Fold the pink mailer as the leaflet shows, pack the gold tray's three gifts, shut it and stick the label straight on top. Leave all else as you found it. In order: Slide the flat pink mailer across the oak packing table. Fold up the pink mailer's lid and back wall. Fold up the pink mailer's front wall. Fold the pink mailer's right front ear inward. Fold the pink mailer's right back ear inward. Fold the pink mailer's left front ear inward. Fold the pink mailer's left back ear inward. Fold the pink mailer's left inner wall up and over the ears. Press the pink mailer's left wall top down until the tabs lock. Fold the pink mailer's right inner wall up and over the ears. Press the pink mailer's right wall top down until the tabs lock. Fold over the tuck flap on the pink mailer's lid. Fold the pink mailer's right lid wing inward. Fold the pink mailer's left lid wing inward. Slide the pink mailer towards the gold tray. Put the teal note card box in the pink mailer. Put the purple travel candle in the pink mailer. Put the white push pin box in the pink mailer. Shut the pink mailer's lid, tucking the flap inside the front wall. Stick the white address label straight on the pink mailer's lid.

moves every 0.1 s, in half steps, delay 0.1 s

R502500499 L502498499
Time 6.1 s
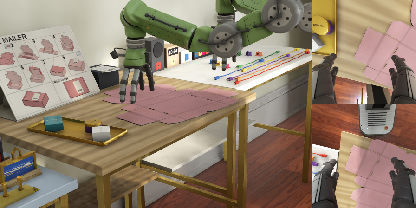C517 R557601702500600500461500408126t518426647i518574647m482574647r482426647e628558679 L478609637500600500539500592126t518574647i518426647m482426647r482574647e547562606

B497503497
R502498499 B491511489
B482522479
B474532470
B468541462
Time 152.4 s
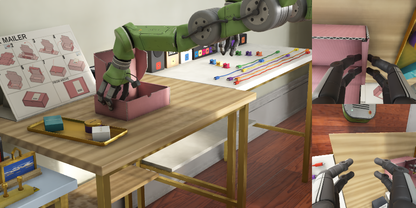C517 R557591711478594474439466429049t518467646i518532647m482533646r482467646e615547665 L454622649471593524436500423009t519513646i518487647m482488647r482513646e532550587

Lt500510501i500489500m500489500r500511501
Lr500507501
Lt500504500i500496500r500503501
hold
hold
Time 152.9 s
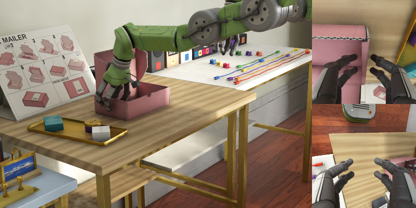C517 R557591711478594474439466429049t518467646i518532647m482533646r482467646e615547665 L454622649471593524436500423031t519524647i518476647m482476646r482523647e532550587

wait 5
L503498495
L505496493
L505496493
L503496495
R500498497
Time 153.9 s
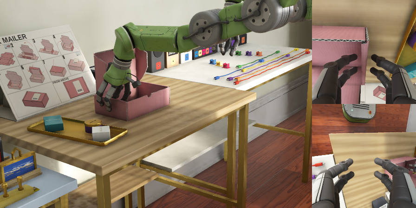C517 R557591711478594474439466429049t518467646i518532647m482533646r482467646e615547665 L455621648471593524436500423032t519524646i518476647m482476646r482524647e533550586

hold
hold
L502474499
L502448496500502500500t500503500i500497500m500497500r500503500
L503434487497506500500t500508500i500491500m500492500r500509500
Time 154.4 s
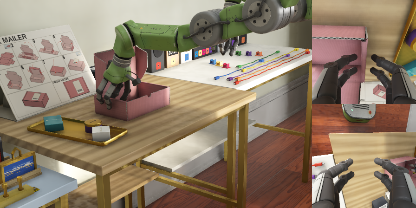C517 R557591711478594474439466429049t518467646i518532647m482533646r482467646e615547665 L454618648471593524436500423032t519524646i518476647m482476646r482524647e533550586

L501434473493514498500t500513500i500486500m500486500r500514500
L501442448487528493500t500516500i500483500m500483500r500517500
L501454425480540488500t500516500i500483500m500483500r500517500
L500460415479546486500t500511500
L499462413480548485500
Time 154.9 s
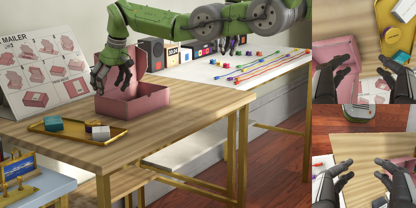C517 R557591711478594474439466429049t518467646i518532647m482533646r482467646e615547665 L455603636481596519420496440072t519544647i518456647m482456647r482544647e532546582

L500464418483546485500
R503498497 L500466428486542486500
L502478449490528490500
L503488472493516495500
hold
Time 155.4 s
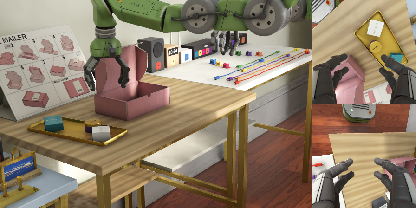C517 R557591710478594474439466429049t518467646i518532647m482533646r482467646e615547665 L455596618496599511404500471079t519547647i518452647m482453647r482548647e527540576

L502496496499502498500
hold
R502498499 L502498499
hold
B505504500
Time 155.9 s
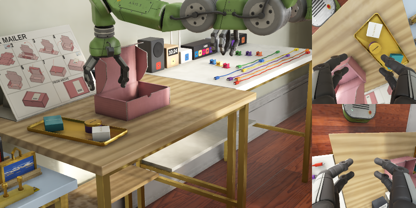C517 R557591711478594474439466429049t518467646i518532647m482533646r482467646e615547665 L455596617498599510404500472079t519547647i518452647m482453647r482548647e526539576

B515511500
B527518500
B536523500
B542528501
B546531501
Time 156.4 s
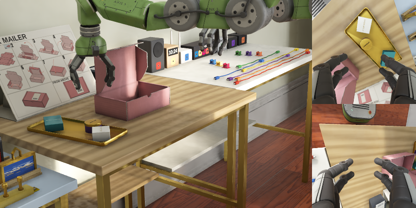C517 R543591712478594474439466429049t518467646i518532647m482533646r482467646e603547667 L441595619497599510404500472079t519547647i518452647m482453647r482548647e513538578

B545530500
B541527500
B535523500
B527518500
B516511500
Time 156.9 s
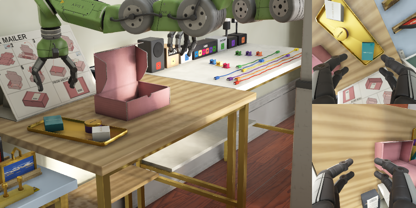C517 R514591715478594474439466429049t518467646i518532647m482533646r482467646e573547669 L412596621498599510404501472079t519547647i518452647m482453647r482548647e484539580

hold
hold
hold
hold
hold
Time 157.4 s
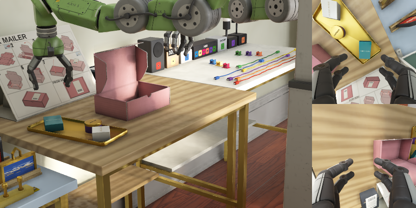C517 R514590715478594474439466429049t518467646i518532647m482533646r482467646e571547669 L412595621497599510404500472079t519547647i518452647m482453647r482548647e482539580

hold
hold
hold
hold
L506496498
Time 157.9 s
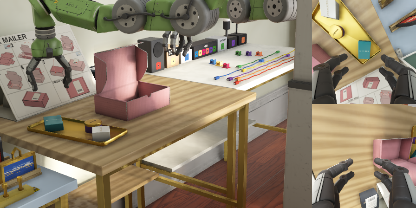C517 R512591715478594474439466429049t518467646i518532647m482533646r482467646e571547670 L411596622498599510404500472079t519547647i518452647m482453647r482548647e482539580

R503500497 L504500499
R500512500e495512504 L502512499e495510504
R500530500e497530503 L500528500e495528504
R502542499e497542503 L502544499e497542503
R502546499e498546501 L502546499e497544503
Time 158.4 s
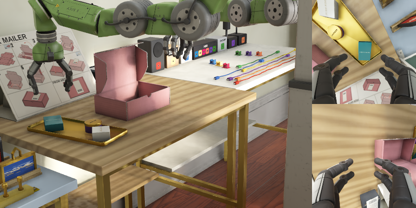C517 R513596715478594474439466429049t518467646i518532647m482533646r482467646e571550670 L411600622498599510404500472079t519547647i518452647m482453647r482548647e482542580

R502544499e497544503 L502544499e497544503
R503534497e497538503 L502534499e497538503
R503516497e497522503 L503516497e497522503
R502504499
hold
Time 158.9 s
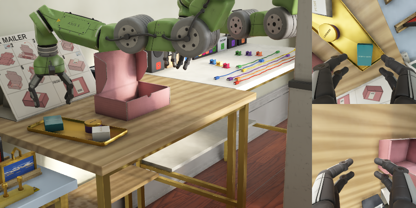C517 R513604715478594474439466429049t518467646i518532647m482533646r482467646e571561670 L411609622497599510404500472079t519547647i518452647m482453647r482548647e482552580

hold
hold
R502498499 L496534511
L494564521
L494566518
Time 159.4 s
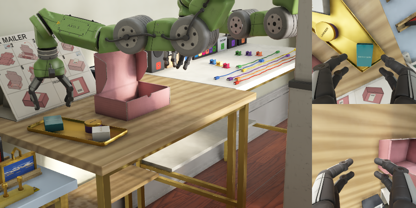C517 R513604715478594474439466429049t518467646i518532647m482533646r482467646e571560670 L410614623498599510404501472079t519548647i518452647m482453647r482548647e481553581

L496552511
L500538503
L502530499
L503526497
L503524497
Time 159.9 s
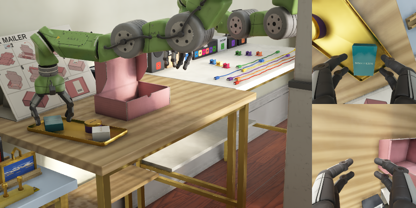C517 R513604715478594474439466429049t518467646i518532647m482533646r482467646e571560670 L409626625498599510404501472079t519548647i518452647m482453647r482548647e479556583

L502516499
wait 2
Lt500497500i500503500m500503500r500498500
Lt500494500i500505500m500505500r500496500
hold
Lt500496500i500505500m500505500r500496500
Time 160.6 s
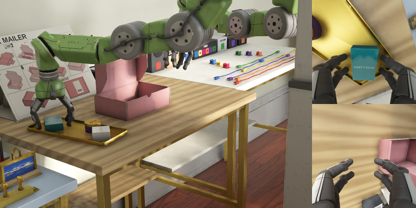C517 R513604715478594474439466429049t518467646i518532647m482533646r482467646e571560670 L409629625498599510404501472075t519545647i518453647m482455647r482546647e479557583

Lt500496500i500505500m500505500r500496500
Lt500496500i500505500m500505500r500496500
Lt500495500i500505500m500505500r500495500
Lt500495500i500505500m500505500r500495500
Lt500495500i500505500m500505500r500495500
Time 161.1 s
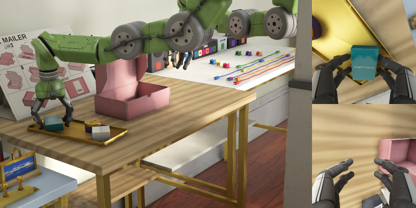C517 R513604715478594474439466429049t518467646i518532647m482533646r482467646e571560670 L409629625498599510404501472063t519538647i518459646m482462647r482541647e479557583

Lt500495500i500505500m500505500r500495500
Lt500495500i500505500m500505500r500495500
Lt500501500i500505500m500499500r500494500
Lt500499500i500502500m500502500r500498500
Lt500495499i500507499m500508499r500494499
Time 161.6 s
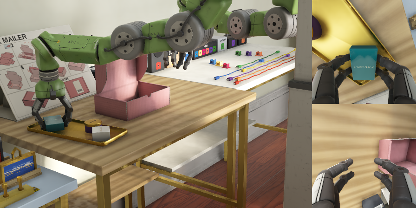C517 R513604715478594474439466429049t518467646i518532647m482533646r482467646e571560670 L409629625498599510404500472054t519534647i518464647m482465647r482535647e479557583

Lt500493499i500508499m500510498r500493498
Lr500492498
L502496499
L502484499
L502466499m500508499
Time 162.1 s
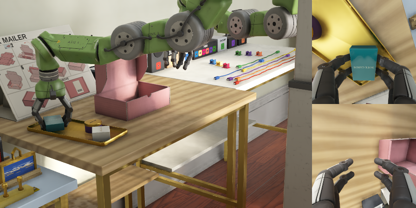C517 R513604715478594474439466429049t518467646i518532647m482533646r482467646e571560670 L409628625498599510404501472052t519533647i518465646m482466646r482534647e479557583

L504442499
L504422499
L502418499500502500500
L502426499
L502448499
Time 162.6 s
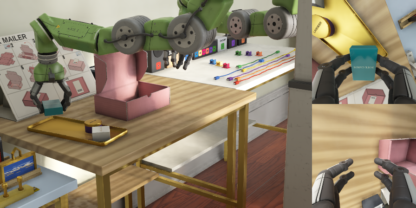C517 R513604715478594474439466429049t518467646i518532647m482533646r482467646e571560670 L409613625497599510404500473052t519533647i518465646m482466647r482534647e480552583

L502472499
hold
L502496499
hold
hold
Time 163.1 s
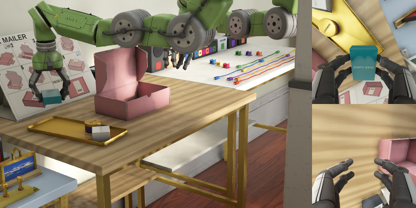C517 R513604715478594474439466429049t518467646i518532647m482533646r482467646e571560670 L409606625497599510404500473052t519533647i518465646m482466647r482534647e480549583

L549496494497482500500
L595494490494464499500
L618494490493460498500
L615492492494460499500
L615496499497460500500
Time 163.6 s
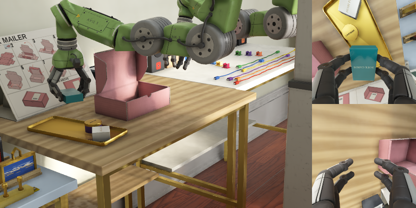C517 R513604715478594474439466429049t518467646i518532647m482533646r482467646e571560670 L428605624495600506413499451052t519533647i518465646m482466647r482534647e493554580

L613500506502462499500
Re497498503 L611500513504466499500e574528476
L607500524504468499500
L599502546503476500500
L587502566502486499500
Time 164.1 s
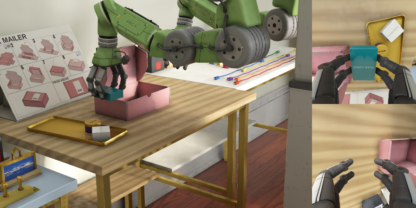C517 R513604715478594473439466429049t518467646i518532647m482533646r482467646e571560670 L456605628492599506433499426052t519533647i518465646m482466647r482534647e515560572

L575504580500494497500
L565502589
L561502592
L557502590
L544508586
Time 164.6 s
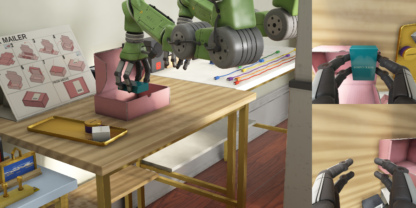C517 R513604715478594474439466429049t518467646i518532647m482533646r482467646e571560670 L476606653492600506436499423052t519533647i518465646m482466647r482534647e520557584

L522516578
L491528562
L467538542
L468552524
L476560512
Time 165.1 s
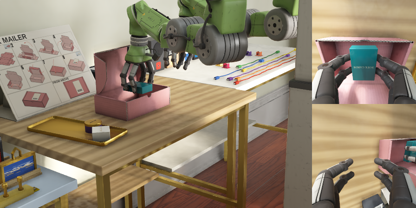C517 R513604715478594474439466429049t518467646i518532647m482533646r482467646e571560670 L475613668493600505436499423052t519533647i518465646m482466647r482534647e516556595

L488560502
L496554498t500496499i500506499m500506499r500495499
L499544496t500499500i500502500m500502500r500498500
L499530496t500501500i500499500m500499500r500501500
L499514496t500501500i500498500m500499500r500501500
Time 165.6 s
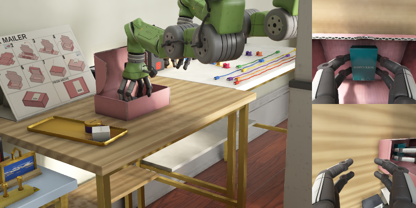C517 R513604715478594474439466429049t518467646i518532647m482533646r482467646e571560670 L473628670492600506436500423054t519534647i518464647m482465647r482535647e514562597

Lt500502500i500498500m500498500r500502500
Lt500502500i500498500m500498500r500502500
Lt500506500i500495500m500495500r500505500
Li500497500m500496500
hold
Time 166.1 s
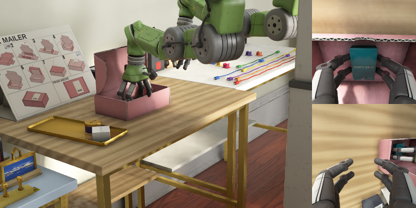C517 R513604715478594474439466429049t518467646i518532647m482533646r482467646e571560670 L473629669492599506436500423062t519538647i518460647m482461647r482538647e514562597

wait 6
R499498496 L499500498
hold
L500498497
hold
L500494497
L500472497
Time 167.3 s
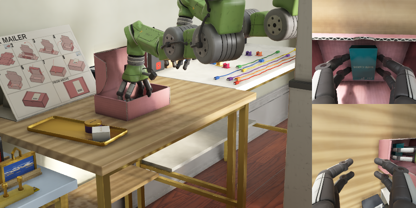C517 R512604715478594474439466429049t518467646i518532647m482533646r482467646e571560670 L473629669492600506436500423065t519541647i518460647m482460647r482540647e514562597

L503448497
L509434492
L519430482
L534430462
L542436443
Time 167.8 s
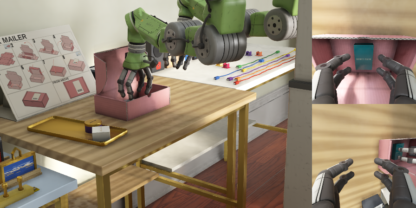C517 R512604715478594473439466429049t518467646i518532647m482533646r482467646e571560670 L475616668492599507436500423065t519541647i518460647m482460647r482540647e516558595

L514458425
R500496497 L474480411
L450494407497500497500
L440500407496500495500
L439502408496498495500
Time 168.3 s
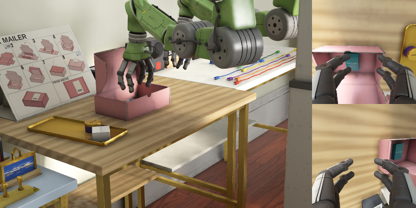C517 R513604715478594473439466429049t518467646i518532647m482533646r482467646e571560670 L474606649492599507436500423065t519541647i518460647m482460647r482540647e520558580

L441500411497492497500
L450500425497476497500
R503498497 L455500438499458496500t500503500i500497500m500497500r500503500
L465500456498446494500t500506500i500494500m500494500r500506500
L472500471498444494500m500494500
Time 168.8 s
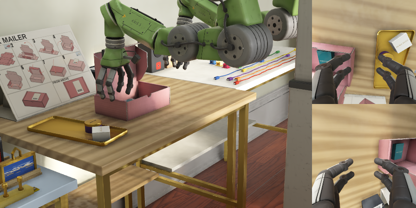C517 R512604715478594474439466429049t518467646i518532647m482533646r482467646e571560670 L459607628496600505450502414066t519541647i518459647m482459647r482541647e517557572

L476500480498444494500
L480502485499444496500
L484500487499444496500
L484500487499444496500
L486500489498444494500
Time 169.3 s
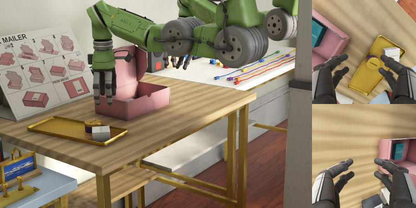C517 R512604715478594474439466429049t518467646i518532647m482533646r482467646e571560670 L453607622500600502500502400076t519546647i518454647m482454647r482546647e513553572

L487500490498444494500
L487500493497446497500
L487500493497446497500
L487500493496444495500
L487500493496444495500
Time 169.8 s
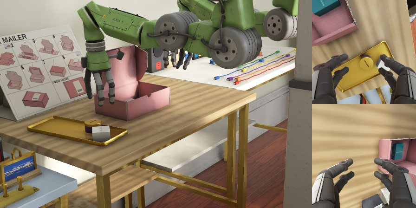C517 R512604715478594474439466429049t518467646i518532647m482533646r482467646e571560670 L449608620504600501550499413077t519546647i518454647m482454647r482546647e509549574

L487500493495444497500
L489500493495444497500
L489500493495446497500
L488500492495446497500
L488500492495448497500
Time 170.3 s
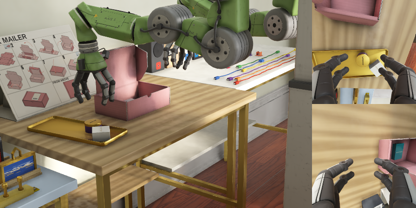C517 R512604715478594474439466429049t518467646i518532647m482533646r482467646e571560670 L445608619508600499586493450077t519546647i518454647m482454647r482546647e504545575

L489500493496454498500
L493500495497470500500
L497498497497484500500
hold
hold
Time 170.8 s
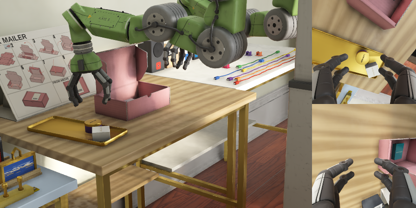C517 R512604715478594474439466429049t518467646i518532647m482533646r482467646e571560670 L443608618510599498598489483077t519547647i518454647m482454647r482546647e501544576

L502500499
hold
L500504497
L501532489
L499560480
L499562480
